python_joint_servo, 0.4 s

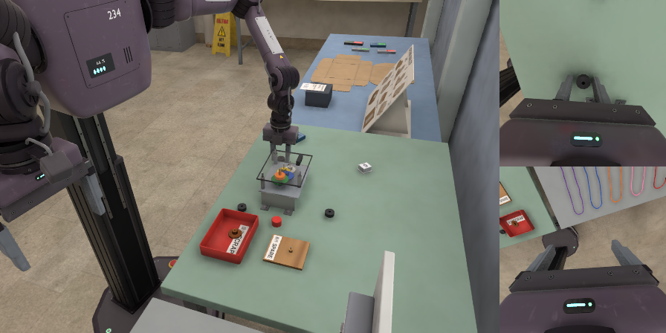R joints -17 127 19 114 -72 31 131, 417 -358 360, 0 0 -100, 0 -100 0, 110. L joints 78 73 -122 99 -47 -9 35, 357 402 16, 0 0 -100, 98 21 0, 38. Torso joints 865. Base. Camera 845 -512 711, -46 68 -58, 85 53 -5
right.servo_j([-0.291, 2.222, 0.326, 1.994, -1.256, 0.545, 2.287])
right.gripper.move(0.110)
left.servo_j([1.361, 1.271, -2.127, 1.721, -0.824, -0.163, 0.619])
left.gripper.move(0.038)
torso.move(0.865)
base.move(0.000, 0.000, 0.000)

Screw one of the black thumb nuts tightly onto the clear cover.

left.servo_j([1.362, 1.271, -2.126, 1.720, -0.825, -0.161, 0.618])
left.gripper.move(0.000)
